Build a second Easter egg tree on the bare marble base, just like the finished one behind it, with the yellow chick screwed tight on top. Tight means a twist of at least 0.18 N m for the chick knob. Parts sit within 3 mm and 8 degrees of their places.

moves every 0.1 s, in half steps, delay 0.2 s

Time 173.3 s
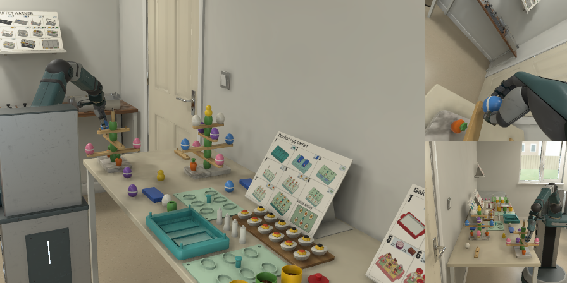C516 R373645817526597504480501598032t515522624i521570625m504570625e357567703

hold
R502502498
R501506496
R502512498
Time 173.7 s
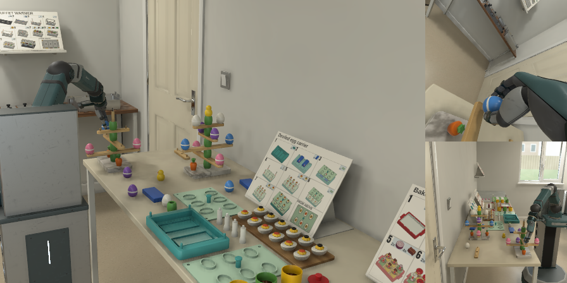C516 R373646818526596505481500598032t515522624i521570625m504570625e357567704

R502518500
R502520500
R500516498
R500508498
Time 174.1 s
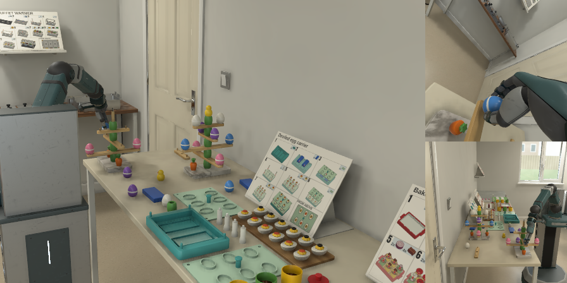C516 R374649817526596505481500598032t515522624i521570625m504570625e357568705

hold
hold
Rt500510499i500493499m500496499
Rt500503500i500498500m500499500
Rt500499500i500501500m500501500
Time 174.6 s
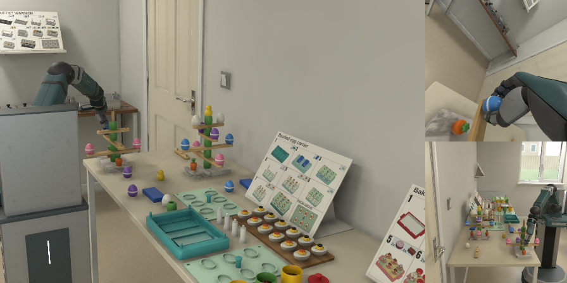C516 R374651817526596505481500598032t515522624i521570625m504570625e357568705

Rt500497500i500503500m500503500
Rt500495500i500505500m500505500
R500496500t500493500i500508500m500508500
R498482500t500496500
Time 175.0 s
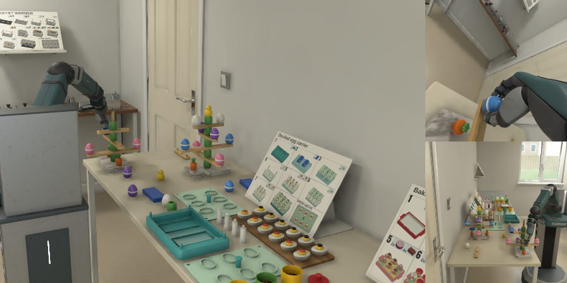C516 R374651817526596505481500598037t515519625i521572626m504572625e357568705

R496464499
R493448493
R489440481
R489448455
